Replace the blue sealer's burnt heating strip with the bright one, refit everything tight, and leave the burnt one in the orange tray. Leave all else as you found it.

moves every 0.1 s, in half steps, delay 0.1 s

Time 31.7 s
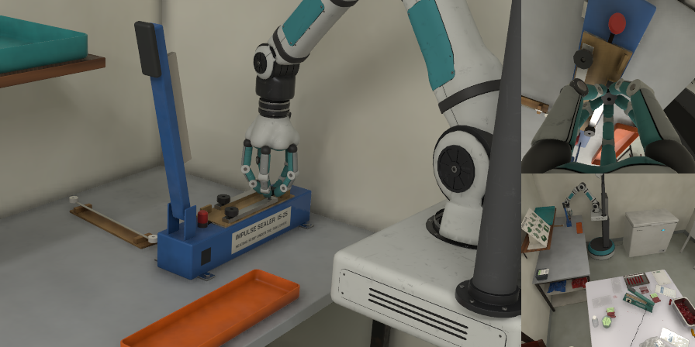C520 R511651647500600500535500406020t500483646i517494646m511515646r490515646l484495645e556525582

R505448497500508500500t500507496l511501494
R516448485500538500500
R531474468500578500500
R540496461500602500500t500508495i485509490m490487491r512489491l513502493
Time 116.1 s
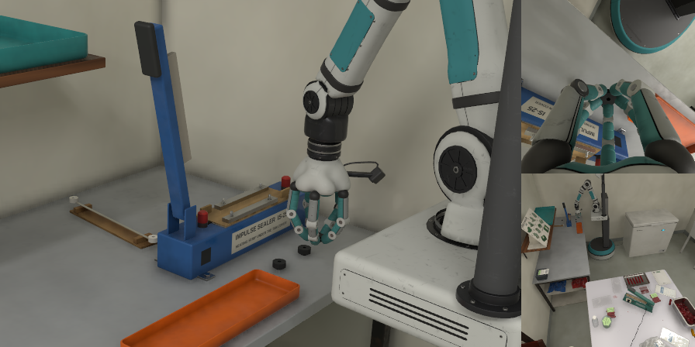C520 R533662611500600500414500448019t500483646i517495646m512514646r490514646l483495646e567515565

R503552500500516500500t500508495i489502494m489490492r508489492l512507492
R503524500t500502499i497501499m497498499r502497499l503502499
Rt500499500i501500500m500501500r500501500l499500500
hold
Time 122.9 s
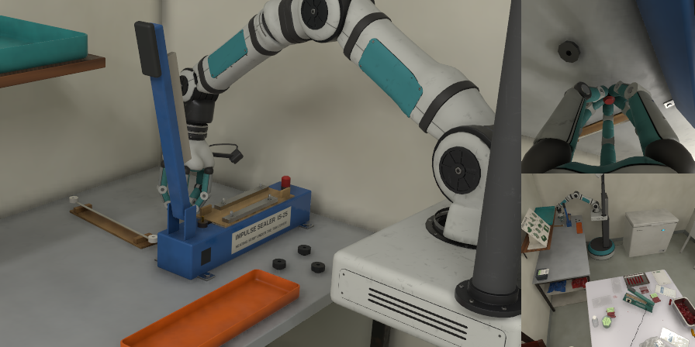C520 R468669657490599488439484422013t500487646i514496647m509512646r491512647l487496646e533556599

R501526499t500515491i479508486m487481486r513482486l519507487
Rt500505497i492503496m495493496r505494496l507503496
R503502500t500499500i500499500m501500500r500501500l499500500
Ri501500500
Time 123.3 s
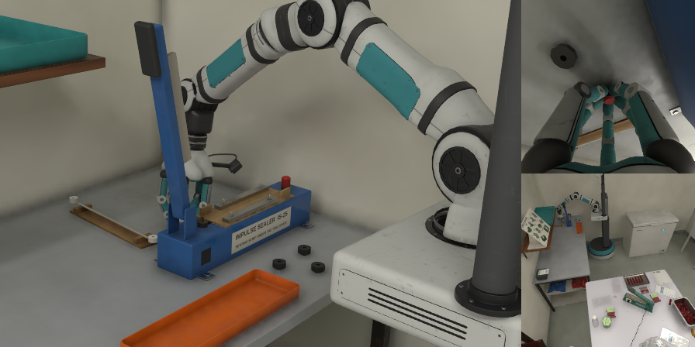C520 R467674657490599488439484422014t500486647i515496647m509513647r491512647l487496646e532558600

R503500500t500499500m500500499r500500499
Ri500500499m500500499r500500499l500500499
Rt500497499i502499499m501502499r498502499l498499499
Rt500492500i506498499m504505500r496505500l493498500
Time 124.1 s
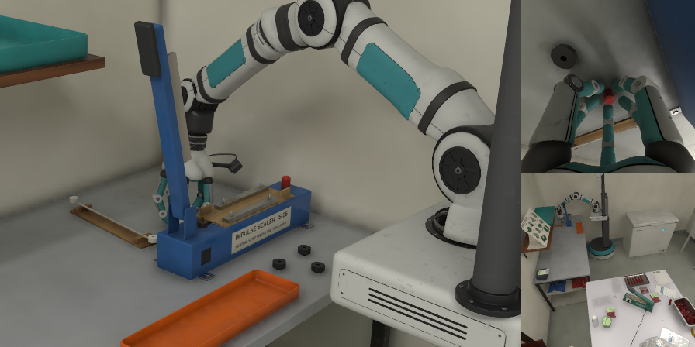C520 R468674657490599488439484422034t500475645i524493646m516521646r485520646l477493646e532558600

hold
Rt500496502
hold
Rt500497503
hold
Rt500498503
hold
R501496499t500498502
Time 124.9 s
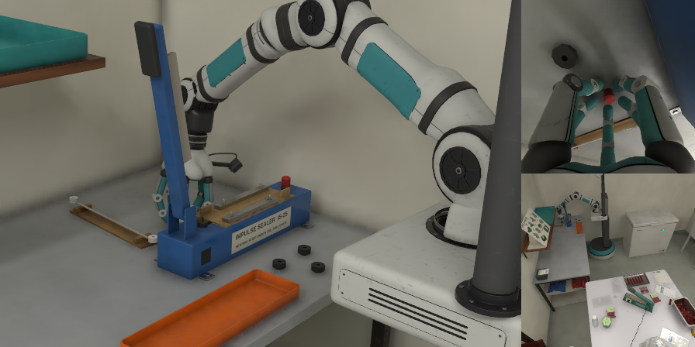C520 R468673658490599488439485422035t500474647i524493646m515520646r485520646l477492647e532558600

R501468499500502500500
R507434501501506499500
R524402506503512497500t500502499
R547394510502518494500
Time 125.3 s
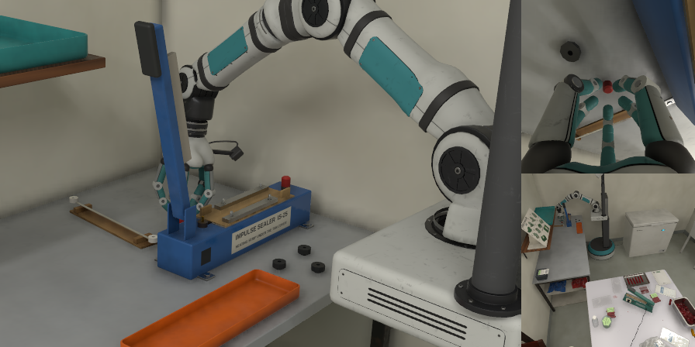C520 R468664658491599489437486424036t500472648i524493646m515520646r485520646l477492647e533554598

R575406515504520493500t500503498
R595430523505522491500t500502499
R612454527504522493500
R621470529504522493500
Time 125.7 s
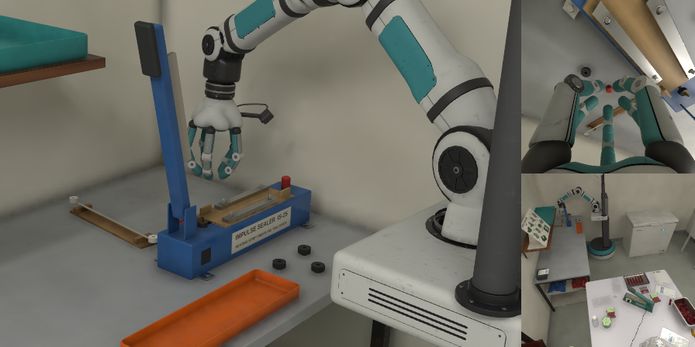C520 R485647662494600494425492434034t500475646i524493646m515520646r485520646l477492647e543540593

R624484529507522493500
R619494528507520493500
R606498525505518494500
R588498522504516496500
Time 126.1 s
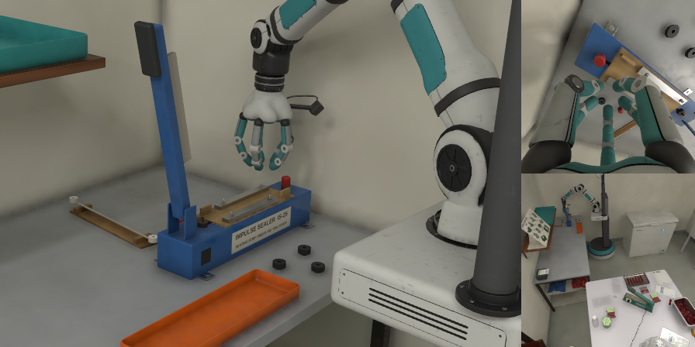C520 R511644668498600498416498447034t500475646i524493646m515520646r485520646l477492647e555532592

R552498511
hold
R501500499501500499500
hold
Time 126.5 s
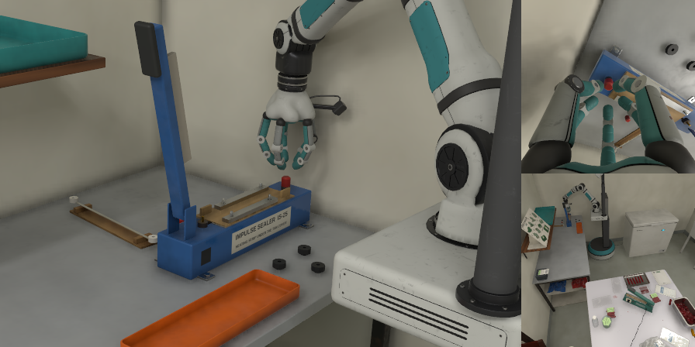C520 R520644670499600500413499451034t500475646i524493646m515520646r485520646l477492647e560530591

hold
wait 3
R500498497
hold
hold
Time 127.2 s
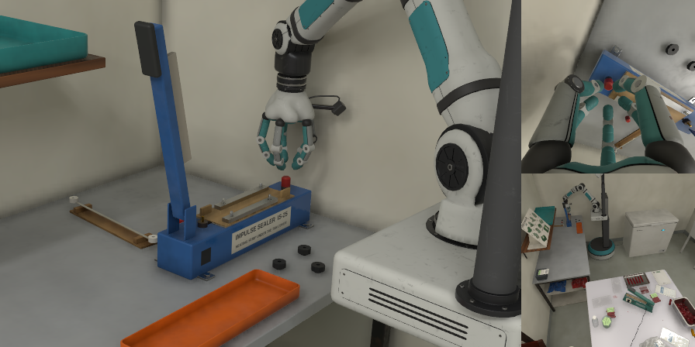C520 R520644670500600500413500451034t500475646i524493646m515520646r485520646l477492647e559530591

hold
R504520498
R504542498t500501500m499499500r501499500l502501500
R503546497t500505500i496501500m497496500r503496500l505502500
R501534499t500508500i493502500m495493500r505494500l508503500
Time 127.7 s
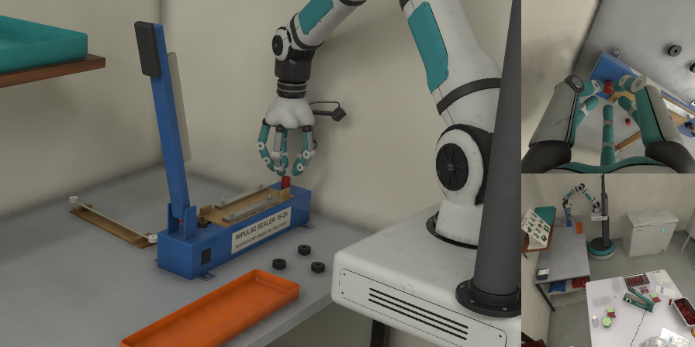C520 R520649670500600500413500451034t500475646i524493646m515520646r485520646l477492647e559531593

R501518499t500511500i490503500m494491500r506492500l510504500
Rt500506500i490503500m494492500r506491500l506502500
Ri496501500m497496500r503496500l506502499
Rr501499499l503501499
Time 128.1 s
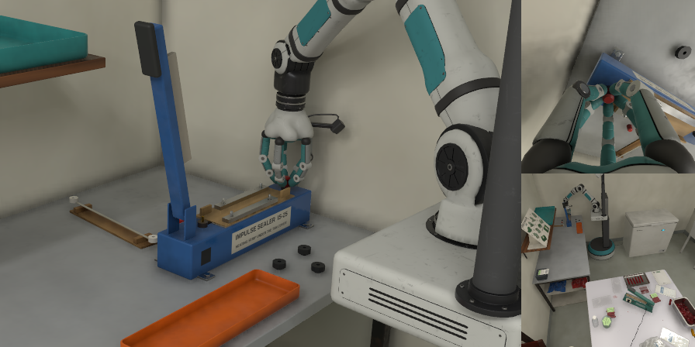C520 R520653670500600500413500451016t500484647i516495647m510513647r490513647l485495648e558533595

Rt500510495i489504493m493490492r507491493l513504492
Rt500517490i479507486m487481485r513483486l522507485
Rt500522486i473509480m483476479r517477480l529509479
R501496499r516478481
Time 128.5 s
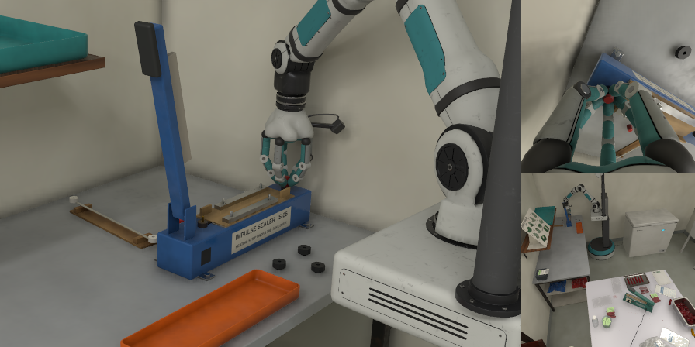C520 R520654670500600500413500451012t500486646i514496646m509512647r492511646l487496646e558533595

R501488499t500520487l527508480
R501478499t500515492i481506488m488482487r512484488l520506487
R501466499500500500500t500516490i479506486m486481485r513483486l522506485
R503466497t500515491i481506487m487482486r511484488l520505487
R501472499i481506488m488483487
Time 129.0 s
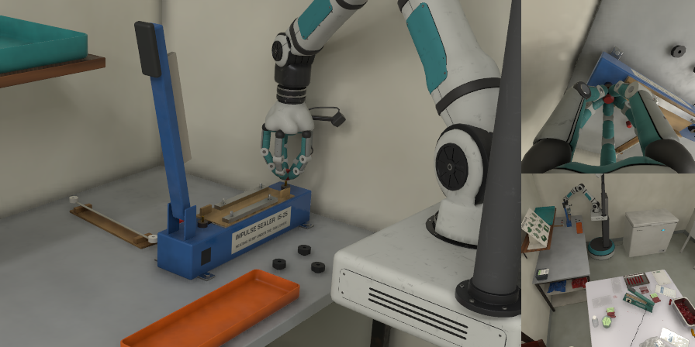C520 R520649670500600500413500451013t500486647i514495646m509512647r492512646l487496646e558532593

R503476497
R516494482r511485488
R536518462
R555540444500502500500
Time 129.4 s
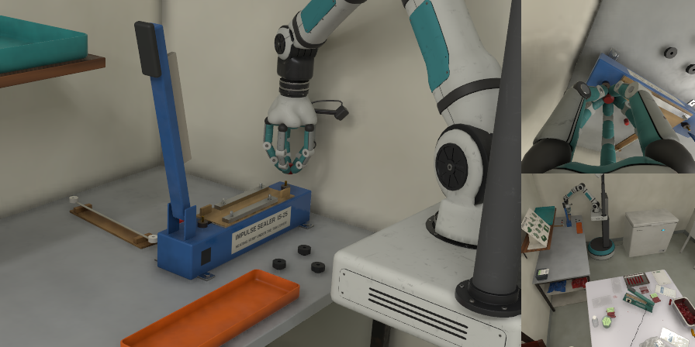C520 R522647667500600500413500451013t500486647i514496646m509512647r492512646l487496647e560530591

R565556432
R571562426500502500500
R569562428
R563556435t500516491i480506487m487482486r512484488l521505487
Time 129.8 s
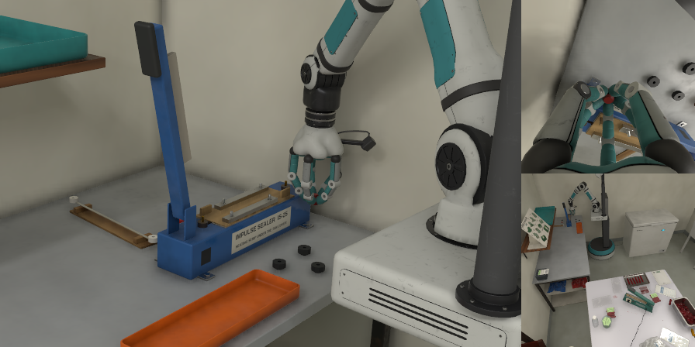C520 R536659653500600500412500453013t500486647i514496646m509512647r492512646l487496647e564525587

R551546446
R531524468499502499500
R511506488l521505486
hold
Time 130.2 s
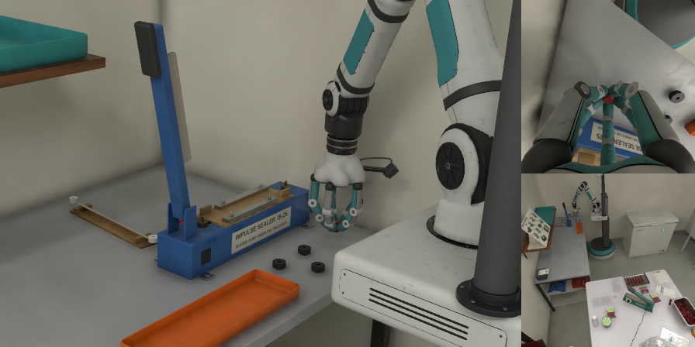C520 R544667644500600500412500453013t500486647i514496646m509512647r492512646l486496647e567524586

hold
R500514500
R501530501
R501532501
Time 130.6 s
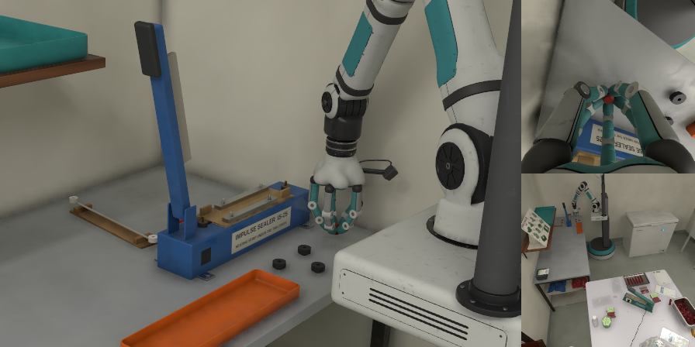C520 R544669644500600500412500453013t500486647i514496646m509512647r492512646l487496647e567525587

R501524499t500512493i485505491m490486490r509487491l516504490
R501512499t500504498i495502497m496495497r503496497l506501497
Rt500499500i501500500m500501500r500501500l499500500
hold
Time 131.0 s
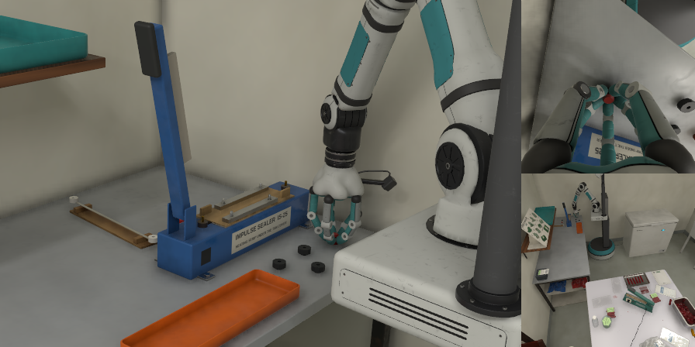C520 R544673644500600499412500453014t500485647i515495646m509512647r491512646l486496647e565527590

Rt500499500m500500499r500501500
Ri500500499m500500499l499500500
Rt500497500i502499500m502502500r498502500l497499500
Rt500493500i507497500m504506500r495506500l493497500
Rt500491499i510497500m505507500r494508500l491496499
Rt500494500i506498500m504505500r496505500l494497500
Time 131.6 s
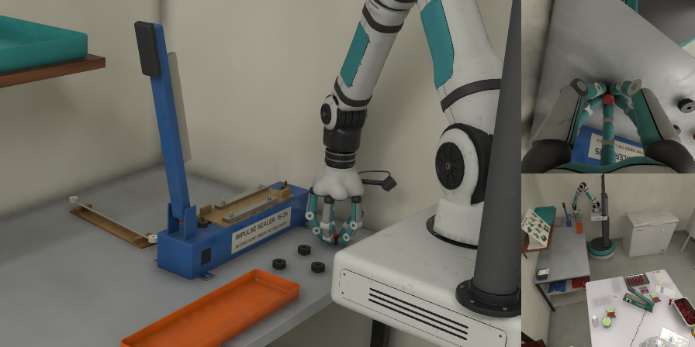C520 R544674644500600499412500453025t500479647i520494646m512517647r488517646l481494647e565527590

Rl497499500
hold
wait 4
R501478499
R503458497
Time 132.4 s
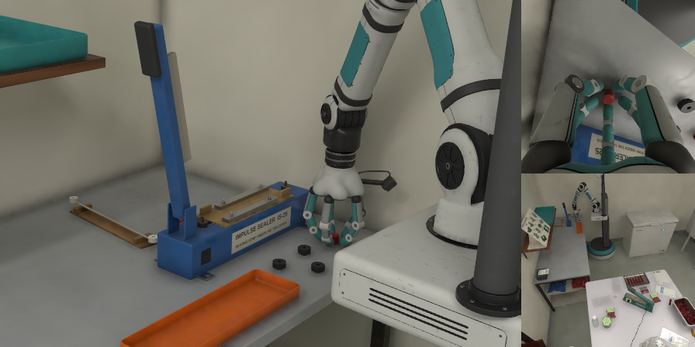C520 R544674644500600500412500453034t500475647i524492646m515520647r485520646l477492647e565527590

R515458489
R527472479
R538490472
R539506471
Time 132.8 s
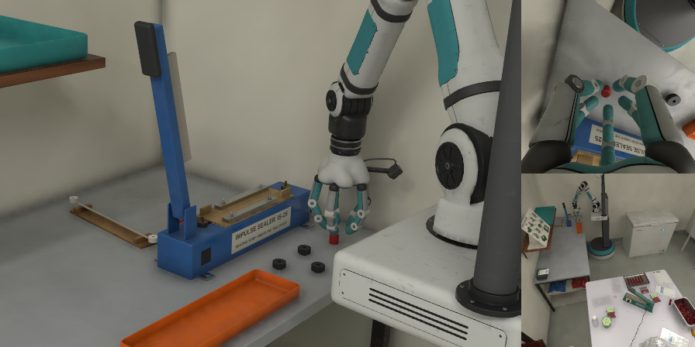C520 R547666642500600500412500453034t500475647i524492646m515520647r485520646l476492647e569523584

R526510480
hold
hold
hold
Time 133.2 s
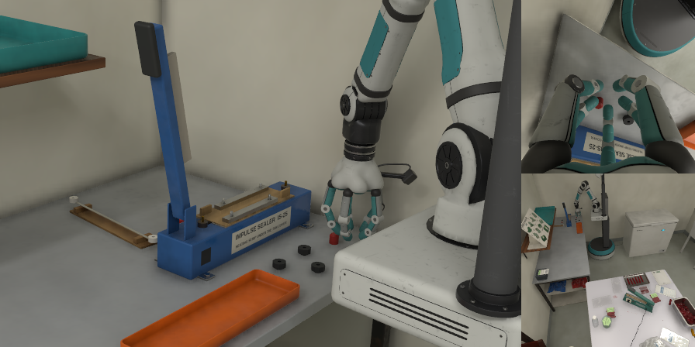C520 R552668638500600500412500453034t500475647i524492646m515520647r485520646l476492647e571522583

hold
Ri500500501l499500500
Rt500491503i512496504m505507503r495508503l487496504
Rt500470506i539487506m517524506r482524506l460487506
Rt500452503i572477493m529541503r470541503l437479498
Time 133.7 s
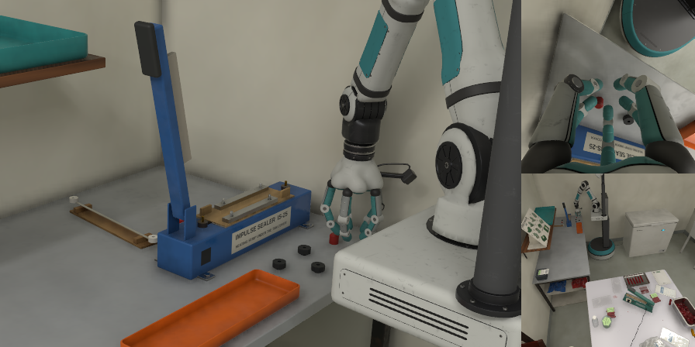C520 R552667638500600500412500453043t500470649i530490649m517524648r483524648l470490649e571522583

Rt500447496i572477482m532544497r468544497l427476480
Rt500462494i547484481m523532494l448483478
Rt500481495i521493487r488517495
Ri512496490l487496490
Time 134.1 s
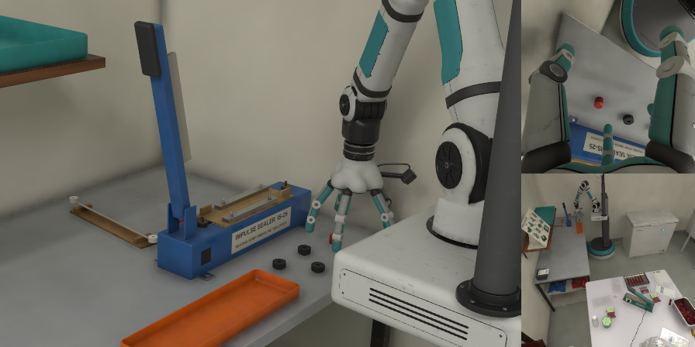C520 R552667638500600500412500453156t500412648i603466637m550569648r450569648l396466636e571522583

hold
R501494499t500506500m500499500r501499500
R503474500t500510500m497496500r503496500
R501452499500502500500t500512500m495493500r505493500
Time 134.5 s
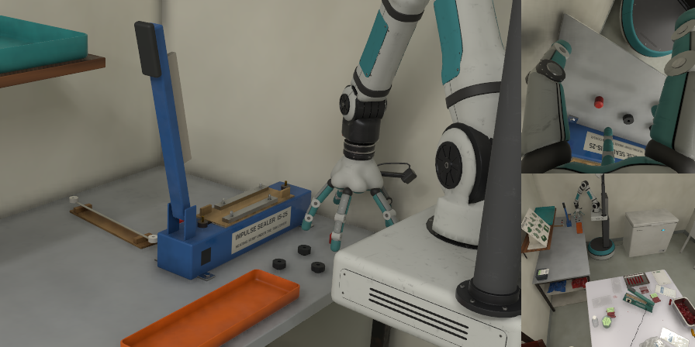C520 R552667638500600499412500453158t500413647i612464629m552572647r448572647l387464629e571522583

R500440497500512500500t500510499m494492499r506492499
R498440496500524500500t500507499m494492499r506492499
R496444496500540500500t500505500m494492500r506492500
R493450493500552500500t500504500m494492500r506491500
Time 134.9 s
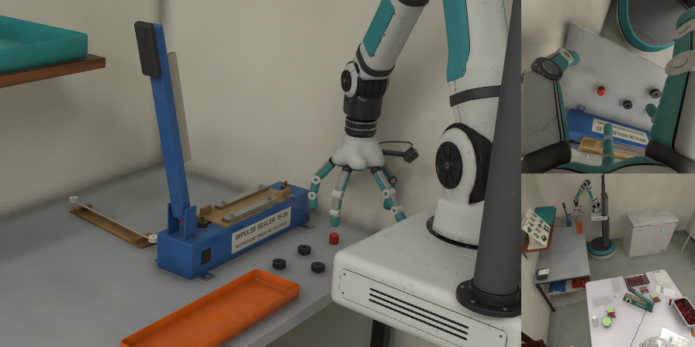C520 R552655638500600500406500465134t500426646i613463629m545561647r455562647l387463629e573517574

R485460487500562500500t500505500m494491500r506491500
R478472480500570500500t500506500m494491500r507491500
R472482478500574500500t500507500m493491500r507491500
R470490476500576500500t500507500m493491500r507490500
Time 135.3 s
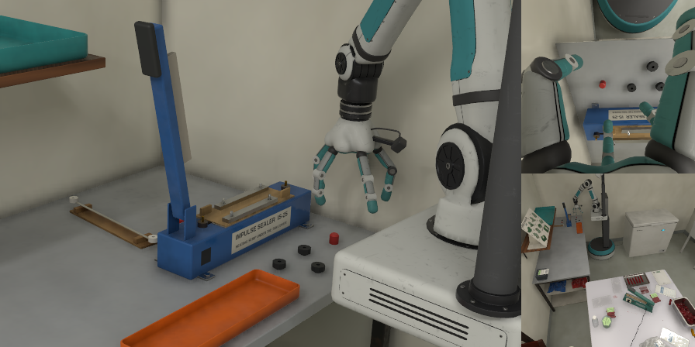C520 R548647635501600500401501512114t500432646i613463629m538551647r463551647l387463629e575514567

R470496479500576500500t500508500m493491500r507490500
R471498485499576501500t500508500m493491500r507490500
R473498492499576501500t500508500m493490499r507490498
R475498502500576500500t500508500m493490495r507490494
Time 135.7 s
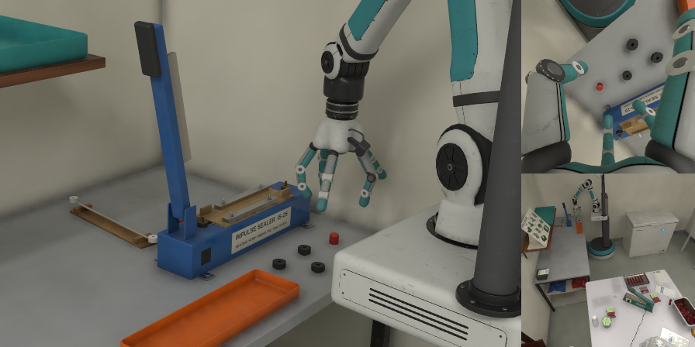C520 R541646631501600500423501564089t500442647i613463629m529541647r471540647l387463629e573514564

R474498512500576500500t500509500m493490491r507491491
R468500518501576501500t500510500m494491489r506492489
R467500519501576501500t500511496m494492490r506492491
R466498521500576500500t500511492m494492494r506492495
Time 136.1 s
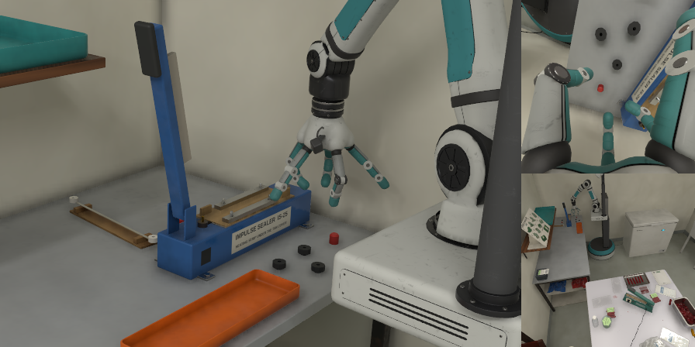C520 R535646634501600500469500595061t500453646i613463629m521528637r480528636l387463629e571515567

R464498519499576501500t500511489m494491497r506491498
R463500518501576501500t500510490m496495499r503495499
R463500518501576501500t500510494m497496500r503496500
R463498518500576500500t500509497m498498500
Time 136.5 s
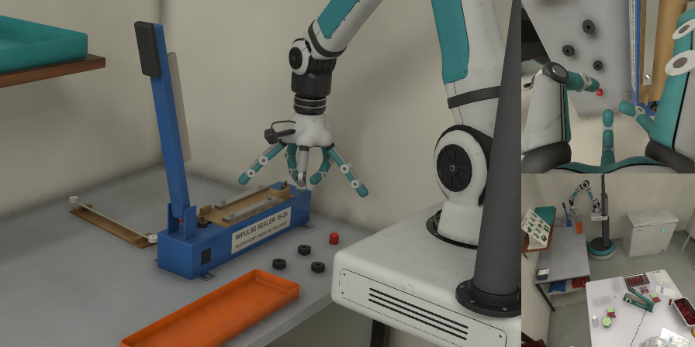C520 R526646638501600500525500597038t500468634i613463629m515520632r485520633l387463629e567517571

R464498516500576500500t500507499
R464498516501576501500t500506500
R463498515501574501500t500496500i499500501m499498499r501498499l501500501
R463498515501574501500t500501497i497501503m497496497r503496497l505501504
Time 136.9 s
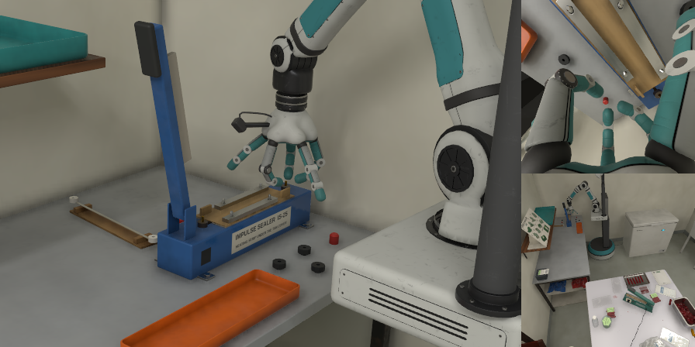C520 R518646642501600500573500568029t500476633i613463629m513518632r487518633l387463629e562520575

R464498516500576500500t500502500i501500500m500499500r500500499l500500499
R464500516499576501500i501500499m501501501r499501500l499500499
R463500518501576501500
R463500515501576501500t500501500r499501501
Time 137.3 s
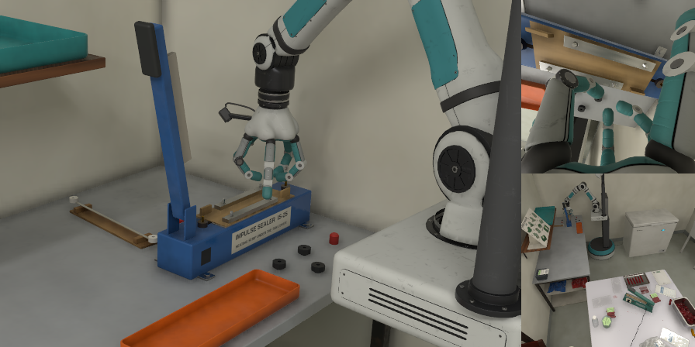C520 R510646645500600499598500519027t500477633i612464629m512517632r487517632l388464630e558523579

R463502515500576500500
R464504516500576500500
R465506515501576501500
R468506512501570501500
